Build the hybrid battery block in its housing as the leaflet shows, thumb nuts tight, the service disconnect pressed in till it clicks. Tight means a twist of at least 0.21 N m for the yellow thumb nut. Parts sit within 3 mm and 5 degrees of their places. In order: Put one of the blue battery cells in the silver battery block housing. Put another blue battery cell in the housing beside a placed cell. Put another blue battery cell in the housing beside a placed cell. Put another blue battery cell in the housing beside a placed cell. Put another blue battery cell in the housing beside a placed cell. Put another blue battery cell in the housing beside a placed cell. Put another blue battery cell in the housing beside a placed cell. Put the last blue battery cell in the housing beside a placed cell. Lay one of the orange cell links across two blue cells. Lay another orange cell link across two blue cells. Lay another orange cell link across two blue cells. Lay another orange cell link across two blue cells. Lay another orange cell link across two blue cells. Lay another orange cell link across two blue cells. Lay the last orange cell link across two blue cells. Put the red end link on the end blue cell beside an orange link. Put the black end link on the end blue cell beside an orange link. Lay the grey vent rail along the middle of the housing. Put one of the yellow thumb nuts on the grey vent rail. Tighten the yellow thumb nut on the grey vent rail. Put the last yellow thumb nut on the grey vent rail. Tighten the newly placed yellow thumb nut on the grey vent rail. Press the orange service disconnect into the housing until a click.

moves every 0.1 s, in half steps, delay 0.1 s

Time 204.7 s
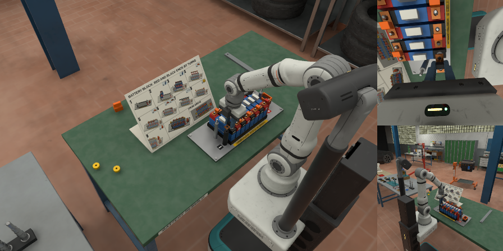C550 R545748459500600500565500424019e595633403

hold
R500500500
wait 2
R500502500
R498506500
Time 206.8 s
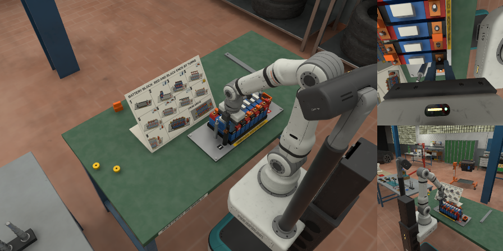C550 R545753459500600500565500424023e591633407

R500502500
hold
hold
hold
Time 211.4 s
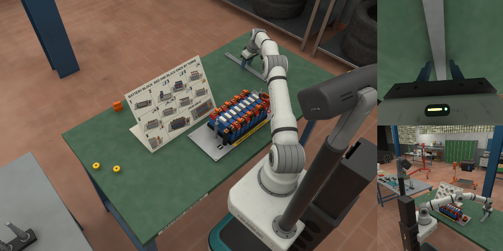C550 R585778601487598516422500438046e593701500

hold
hold
R500498500500500500474
hold
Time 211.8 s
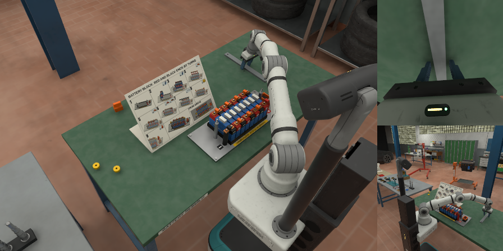C550 R585780601487598516422500438046e593702500

hold
hold
hold
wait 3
R500488500
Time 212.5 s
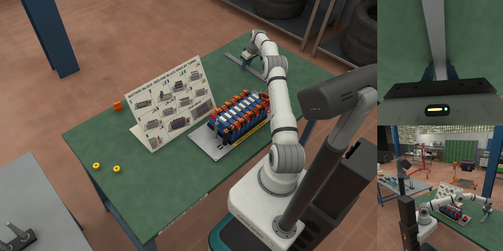C550 R585779601487598516422500438030e593702500

R502470498
R502444487502496500500
R501426473500490498500
R502418451500480498500
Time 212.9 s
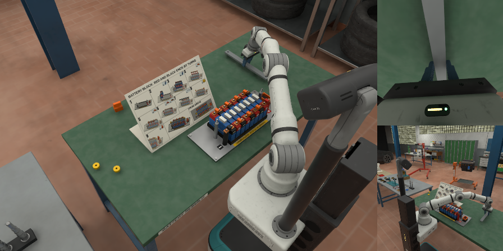C550 R585772599487598516423500436030e593698499

R502422426497470496500
R504428399497462496500
R503434381497454495500
R500442369497450495500
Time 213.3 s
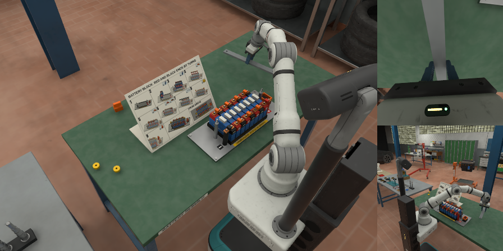C550 R586758584486598513439501421030e593678489

R497450364495446495500
R491456361495444497500
R484460360496442499500
R478464358496442499500
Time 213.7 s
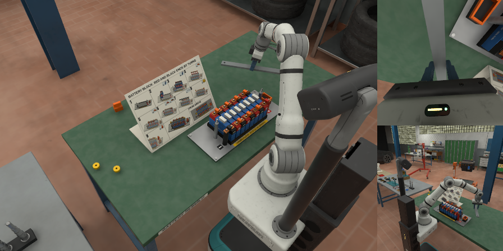C550 R585748557486599506472502404030e593656470

R472466359496442499500
R462470361496442501500
R456472364496442503500
R449474365496442503500
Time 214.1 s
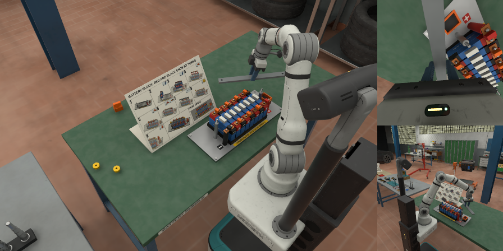C550 R578742529485599498512500401030e591643449

R443476369497444505500
R441480377497446505500
R445488389497450507500
R456496411497460505500
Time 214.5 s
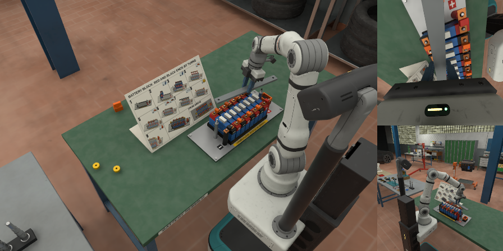C550 R567737503485598491548500413030e589636430

R468504433497470505500
R480514459496480503500
R487522476498488502500
R494520491
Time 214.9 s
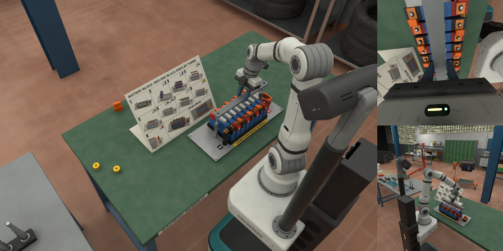C550 R561739491485598487564500424030e589634421

R498514498
R500506500
hold
hold
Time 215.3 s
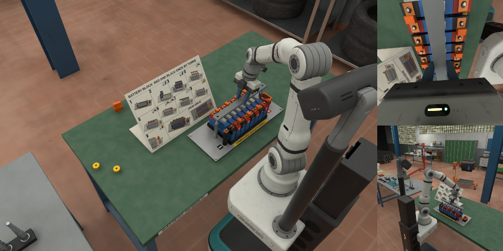C550 R561742490484598487565500424030e589634422

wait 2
R502502500
R502506498
R502510498498502498500
R500510498
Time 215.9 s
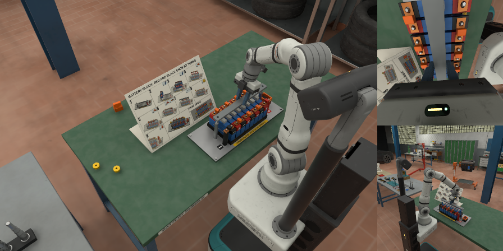C550 R561743490485598486565500424030e589634423

R500510500
R500510500
R500512500
R500512500
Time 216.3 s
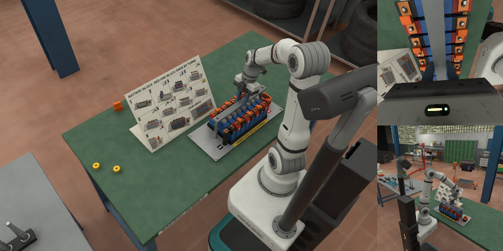C550 R561745490485598486565499424030e588635424

R500512500
R502510500
R502510500
R502510500
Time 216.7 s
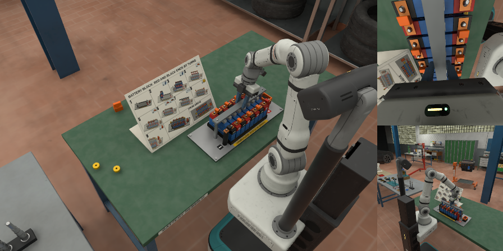C550 R561748490485598486565499424030e588635425

R500512500
R500512500
hold
hold
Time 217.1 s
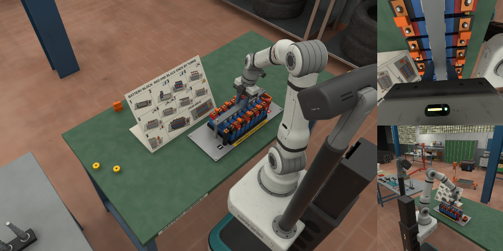C550 R561750490485598486565499424030e587635427

R500500500
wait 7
R500498500500500500514
R500500500500500500508
R500502500
hold
